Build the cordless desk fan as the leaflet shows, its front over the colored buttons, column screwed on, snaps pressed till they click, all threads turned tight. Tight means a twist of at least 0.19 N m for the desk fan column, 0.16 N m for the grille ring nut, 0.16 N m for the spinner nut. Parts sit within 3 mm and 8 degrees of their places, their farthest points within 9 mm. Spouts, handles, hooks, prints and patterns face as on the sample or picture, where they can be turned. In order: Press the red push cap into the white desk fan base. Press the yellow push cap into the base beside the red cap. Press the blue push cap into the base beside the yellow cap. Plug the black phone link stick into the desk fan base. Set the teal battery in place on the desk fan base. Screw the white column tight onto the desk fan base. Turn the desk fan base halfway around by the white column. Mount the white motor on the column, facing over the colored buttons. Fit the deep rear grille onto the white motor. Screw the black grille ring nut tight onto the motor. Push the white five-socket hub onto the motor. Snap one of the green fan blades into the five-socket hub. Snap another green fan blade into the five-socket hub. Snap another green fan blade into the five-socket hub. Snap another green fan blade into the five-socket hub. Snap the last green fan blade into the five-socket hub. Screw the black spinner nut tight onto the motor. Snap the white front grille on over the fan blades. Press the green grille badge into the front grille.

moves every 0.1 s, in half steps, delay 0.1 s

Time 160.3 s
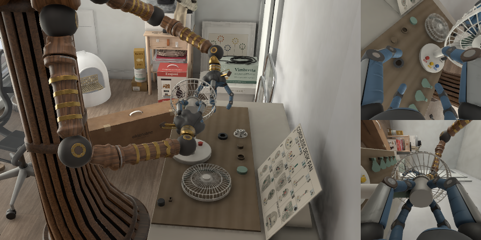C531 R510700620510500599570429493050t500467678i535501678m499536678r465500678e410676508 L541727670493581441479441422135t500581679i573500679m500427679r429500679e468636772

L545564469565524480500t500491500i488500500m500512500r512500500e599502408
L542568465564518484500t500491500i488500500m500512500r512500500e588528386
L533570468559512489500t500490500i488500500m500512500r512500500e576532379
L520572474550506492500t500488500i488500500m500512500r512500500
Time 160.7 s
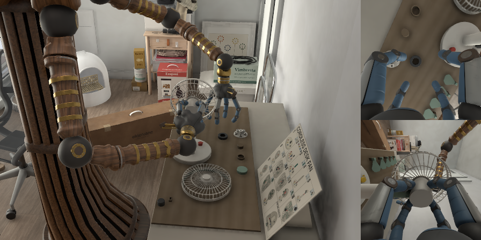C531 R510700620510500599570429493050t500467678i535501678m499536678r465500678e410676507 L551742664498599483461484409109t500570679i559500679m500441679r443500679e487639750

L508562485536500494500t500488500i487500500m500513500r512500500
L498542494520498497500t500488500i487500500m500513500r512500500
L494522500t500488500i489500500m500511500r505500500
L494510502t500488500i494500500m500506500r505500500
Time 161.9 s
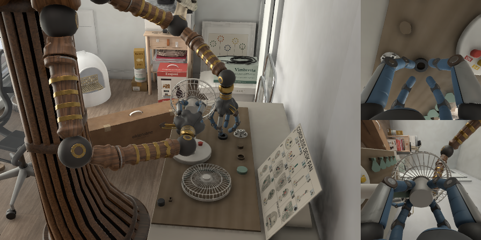C531 R510700620510500599570429493050t500467678i535501678m499536678r465500678e410676508 L553752663500600500460500408060t500542678i537500678m500463678r463500678e493642738

hold
Lm500498501
hold
L498508501
L496522501
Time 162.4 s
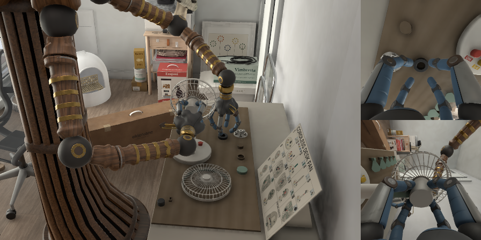C531 R510700620510500599570429493050t500467678i535501678m500536678r465500678e410676508 L553753663500600500460500408062t500541678i541500678m500459679r460500678e493642738

L496536501
L497542503e497518482
L498532501e500512484
L498518501e501508487
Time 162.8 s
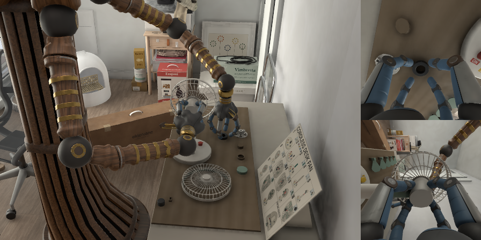C531 R510700620510500599570429493050t500467678i535501678m500536678r465500678e410676507 L552761664500600500461500408062t500541678i541500678m500459679r460500678e492645735

L498508501
hold
hold
Lt500499500i499500500m500502500r501500500
L498498501498500501500t500496500i496500500m500505500r504500500
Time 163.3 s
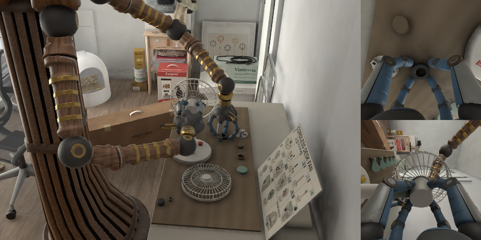C531 R510700620510500599570429493050t500467678i535501678m500536678r465500678e410676508 L553762663500600500460500408060t500540678i540500678m500460679r460500679e492646735

hold
Lt500496500i496500500m500505500r504500500
Lt500496500i496500500m500505500r504500500
Lt500496500i496500500m500505500r504500500
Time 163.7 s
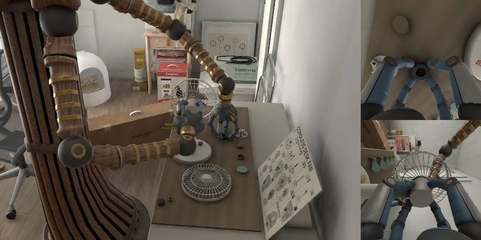C531 R510700620510500599570429493050t500467678i535501678m500536678r465500678e410676508 L553762664500600500460499408049t500535678i536500679m500466679r465500679e491646735

Lt500496500i496500500m500505500r504500500
Lt500496500i496500500m500505500r504500500
Lt500501500i496500500m500500499r505500500
Lt500496498i495500498m500507497r505500498
Lt500487494i482500491m500520490r518500491
Lt500478489i470500483m500532483r530500483
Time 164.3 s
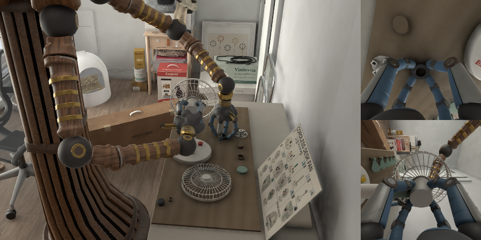C531 R510700620510500599570429493050t500467678i535501678m500536678r465500678e410676508 L553762664500600500460499408044t500532678i532500678m500469679r469500679e491646735

Lt500476487i466500480m500535479r534500480
L498492501i467500481
L498482501r533499480
L495460504490490501500m501534480
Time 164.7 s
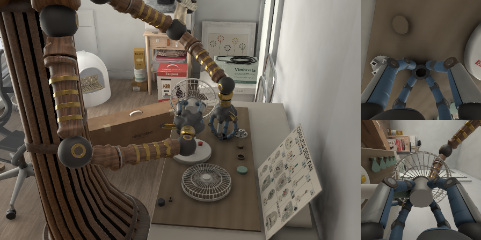C531 R510700620510500599570429493050t500467678i535501678m500536678r465500678e410676508 L552761663500600500460499408042t500531678i531500678m499470678r469501678e491646736

L490436509476474505500e473490560
L480418524460456511500e463464598
L466408534445440520500e451442622
L455412538440436529500e423472617
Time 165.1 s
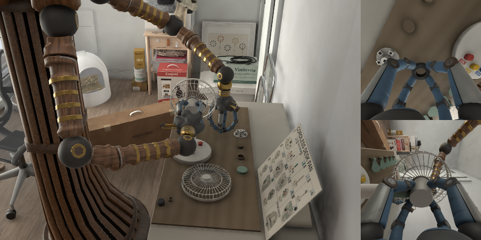C531 R510700620510500599570429493050t500467678i535501678m500536678r465500678e410676508 L549747666497597478484478404042t500531678i531500678m500470678r470500678e483638756

L450422535440440538500e395522592
L446424528440442544500
L438418524438444553500
L432416515435448564500
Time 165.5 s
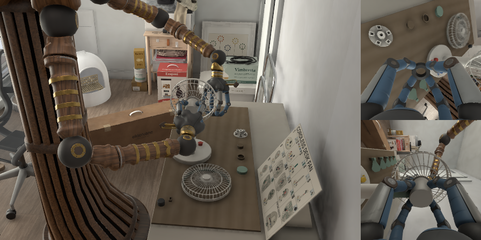C531 R510700620510500599570429493050t500467678i535501678m500537678r465500678e410676507 L538729671493577436537443427042t500531678i531500678m500470678r470500678e457646773

L428414504435454570500e391570504
L428416487436462574500e407564489
L427418469437472578500e422566474
L435432448442482573500e443566460
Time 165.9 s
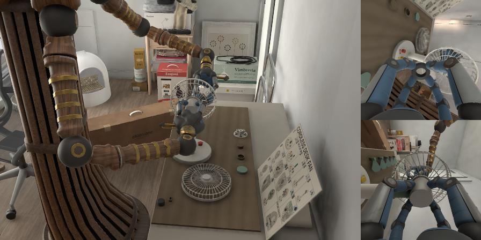C531 R510700620510500599570429493050t500467678i535501678m500536678r465500678e410676507 L523709670490534406583452474042t500531678i531500678m500470678r470500678e435660773

L453454428453492561500
L470476430468498542500
L484490452483500519500
L493496477
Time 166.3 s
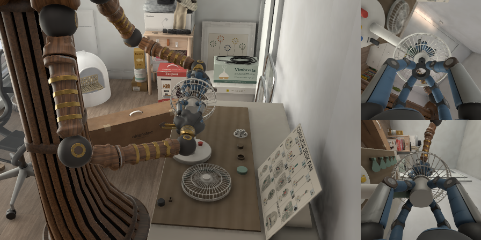C531 R510700620510500599570429493050t500467678i535501678m500536678r465500678e410676508 L514700656490500401598482490042t500531678i531500678m500470678r470500678e430669765

hold
Li468502481
hold
hold
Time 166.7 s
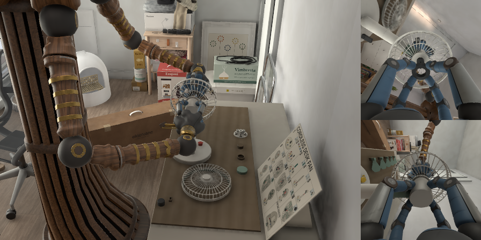C531 R510700620510500599570429493050t500467678i535501678m500536678r465500678e410676508 L514700655490499401598483490042t500531678i531500678m500470678r470500678e430670764

hold
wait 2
L495500497
hold
hold
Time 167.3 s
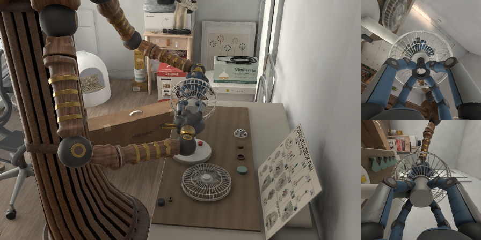C531 R510700620510500599570429493050t500467678i535501678m500536678r465500678e410676508 L514700655490499401598482490042t500531678i531500678m500470678r470500678e429670764

hold
L497498488
L495498474
L494498456502502499500
L493498446
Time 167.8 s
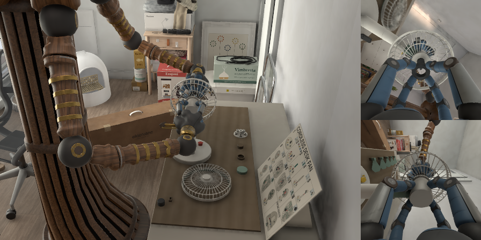C531 R510700620510500599570429493050t500467678i535501678m500537678r465500678e410676508 L514700651489500401598483490042t500531678i531500678m500470678r470500678e431671763

L492498450
L494498462500498500500
L495498476
L496498487
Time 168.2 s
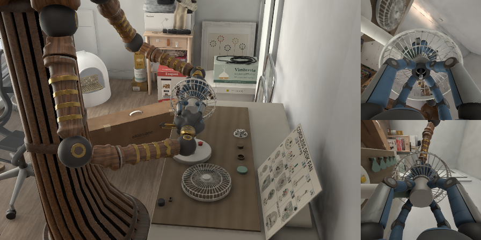C531 R510700620510500599570429493050t500467678i535501678m500536678r465500678e410676508 L513700641489500401598482489042t500531678i531500678m500470678r470500678e432673760

hold
L498500499
hold
hold
L497498497
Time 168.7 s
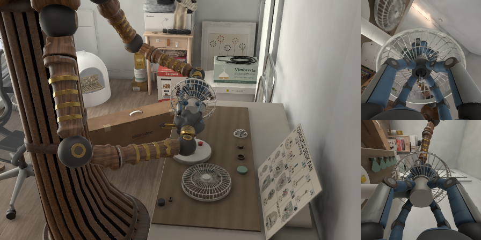C531 R510700620510500599570429493050t500467678i535501678m500536678r465500678e410676508 L512700640489500401598482489042t500531678i531500678m500470678r470500678e432673760

L498498492499500496500
L498498492497500474500
L496500495496500449500
L496500495492500421500e483528468
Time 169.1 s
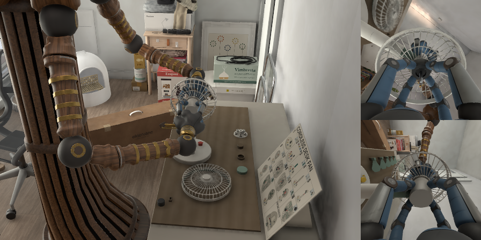C531 R510700620510500599570429493050t500467678i535501678m500536678r465500678e410676508 L512700640489500401595470490042t500531678i531500678m500470678r470500678e430675757

L498500494489500401500
L498500494489500393500
L498500494489500393500
L498500494489500395500e485528454
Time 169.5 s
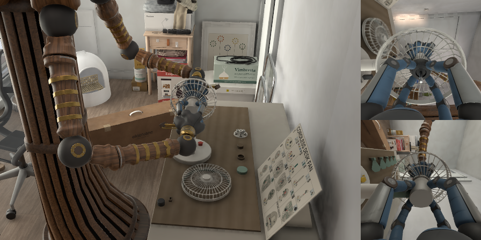C531 R510700620510500599570429493050t500467678i535501678m500536678r465500678e410676508 L512700640489500401551414495042t500531678i531500678m500470678r470500678e424683748

L498500494489500395500
L498500494490500397500i468501481m501533481
L498500494488500399500
L498500494488500399500
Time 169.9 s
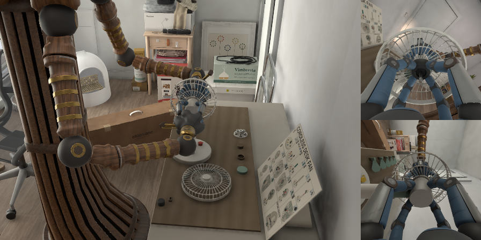C531 R510700620510500599570429493050t500467678i535501678m499536678r465500678e410676508 L513700640489500401476403503042t500531678i531500678m500470678r470500678e421688739

L498500494491500401500e495516466
L499498496491500401500
L499498498488500399500
L499498498488500399500
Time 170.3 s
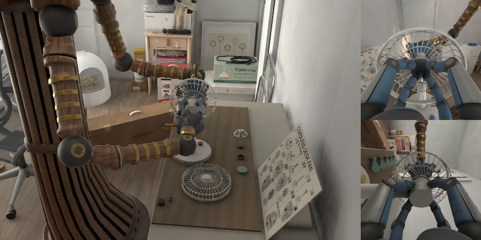C531 R510700620510500599570429493050t500467678i535501678m499536678r465500678e410676508 L513700640489499401412453510042t500531678i531500678m500470678r470500678e419691731

L498498499491500401500e498510469
L498498499491500401500
L498498499488500399500
L498498499488500399500e499510473
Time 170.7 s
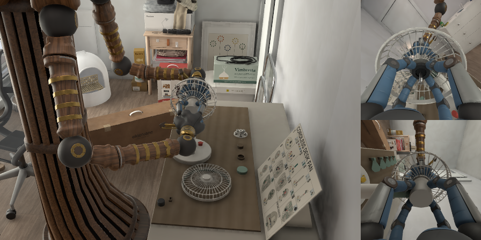C531 R510700620510500599570429493050t500467678i535501678m499536678r465500678e410676508 L513700640488500401402517512042t500531678i531500678m500470678r470500678e418694724

L498498499489500401500
L498498499489500403500
L498498499490500405500
L498498499490500405500e500504479
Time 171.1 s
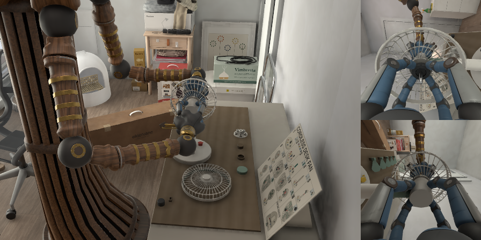C531 R510700620510500599570429493050t500467678i535501678m499536678r465500678e410676508 L513700640488500401439579507042t500531678i531500678m500470678r470500678e417696718

L498498499490500405500
L498498499488500406500
L498498499489500408500e500504484
L496500499490500407500
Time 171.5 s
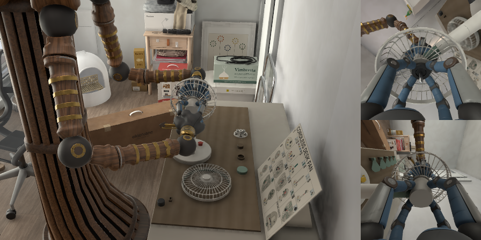C531 R510700620510500599570429493050t500467678i535501678m499536678r465500678e410676508 L513700639488500401515599499042t500531678i531500678m500470678r470500678e417696714

L496500499490500405500
L498498499488500406500e500502484
L498500499488500406500
L498500499490500405500e501502487
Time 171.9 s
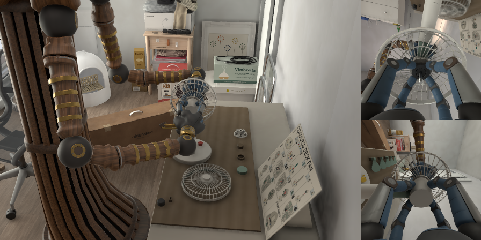C531 R510700620510500599570429493050t500467678i535501678m499536678r465500678e410676508 L513700639488500401576565491042t500531678i531500678m500470678r470500678e416697710

L496500499490498405500
L496500499490498413500e499502490
L497498503493500446500
L498500509498500480500
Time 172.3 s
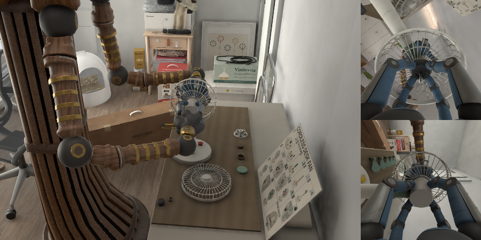C531 R510700620510500599570429493050t500467678i535501678m500536678r465500678e410676508 L512700639489500401599513489042t500531678i531500678m500470678r470500678e416698708

hold
L498498507
hold
hold
L499500502499500498500t500488495i482501492m501518492r518499492
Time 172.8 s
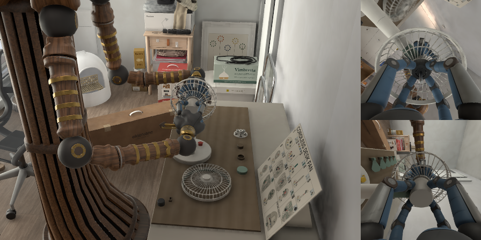C531 R510700620510500599570429493050t500467678i535501678m500537678r465500678e410676508 L513700640489500401599509489042t500531678i531500678m500470678r470500678e416698708

L498500501500500500500t500501500i499500500m500501500r501500500
L498500501503500526500i501500500m500499500r499500500
L498500501507500554500t500501500i501500500m500499500r499500500
L498500499509500576500t500501499i501500499m500499499r499500499
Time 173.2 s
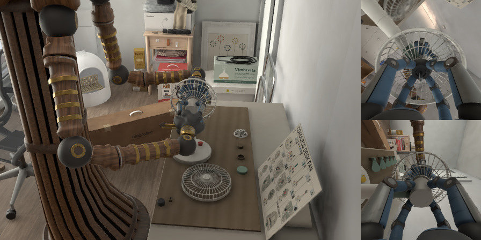C531 R510700620511500599570429493050t500467678i535501678m499537678r465500678e410676508 L513700640489500401597522489046t500533678i533500679m500467679r467500679e416697709

L498498499510498588500t500503499i502500499m500498499r498501499e499498513
L496498501510498595500t500506500i506500500m500494500r494501500
L496498501510500595500t500505501i506500501m499493500r493501500
L496498501510500595500r495500501e504496522
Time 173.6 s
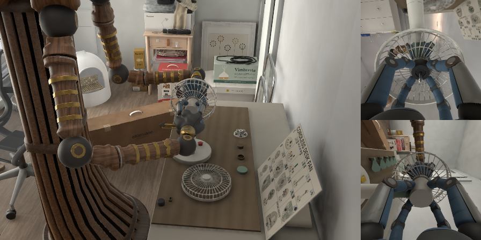C531 R510700620510500599570429493050t500467678i535501678m500537678r465500678e410676508 L513700640489500401555583494056t500538678i538500678m500462679r462500678e416697711

L496500501510500595500m500498500
L496500501510500593500t500501500
L498498499510500593500e505494524
L498498499510500595500
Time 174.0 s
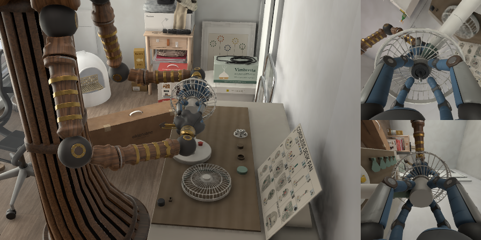C531 R510700620510500599570429493050t500467678i535501678m500537678r465500678e410676508 L513700639489500401487599501060t500539678i539500679m500460679r460500679e416696716

L496498501510500595500
L496498501510500593500
Ri458498475m502461477r540501476 L496500501512500592500e508492527
L498500501510500595500
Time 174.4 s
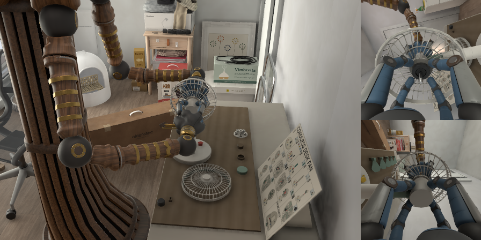C531 R510700620510500599570429493050t500467678i535501678m500536678r465500678e410676508 L513700639489501401425566509060t500540678i539500679m500460679r460500679e417695721

L498498501510500595500
L498498501510500595500e508492529
L496498501510500595500
L497500503511500597500
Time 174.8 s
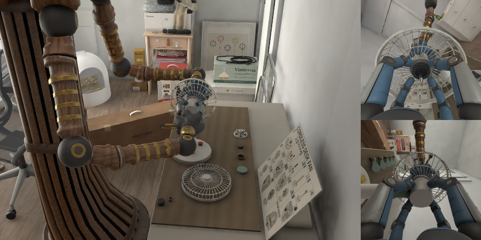C531 R510700620510500599570429493050t500467678i535501678m500537678r465501678e410676508 L513700639489500401401508511060t500540678i539500679m500460679r460500679e418693727

L496498501511500599500e509488533
L498498501511498599500
L498498501511498597500
L498500501511500597500e512484534
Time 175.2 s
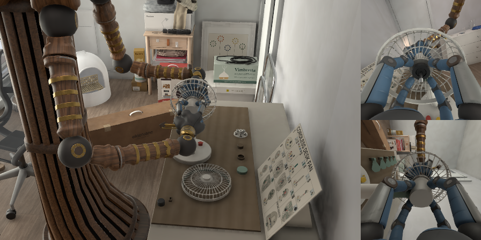C531 R510700620510500599570429493050t500467678i535501678m500537678r465501678e410676508 L513700640489501401422438508060t500540678i539500679m500460679r460500679e419690734

L498500501511500599500
L496500501511500599500
L496498501511498599500e515480537
L498498501511498599500
